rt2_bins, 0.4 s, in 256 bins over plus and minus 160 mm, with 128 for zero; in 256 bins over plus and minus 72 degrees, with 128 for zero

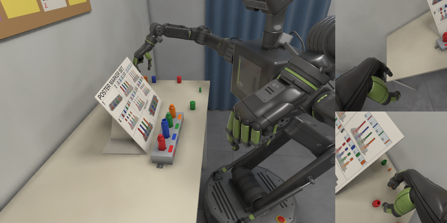R 473 -448 159, 0 0 -100, 99 13 0, 43, tips 15 18 124, 24 75 125, 6 76 126, -10 41 66, -22 39 60. L 339 429 301, 0 0 -100, -100 9 0, 27, tips 15 -17 125, 15 -75 125, 6 -44 74, -10 -41 66, -21 -39 59. Base. Camera 544 728 599, -13 -84 -53, -98 20 -8

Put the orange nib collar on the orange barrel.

0 181 91 90 128 128 129 141 128 128 128 128 128 128 128 128 128 128 128 128 128 128 128 128 128 128 128 128 128 183 128 128 128 128 128 128 128 128 128 128 128 128 128 128 128 128 128 128
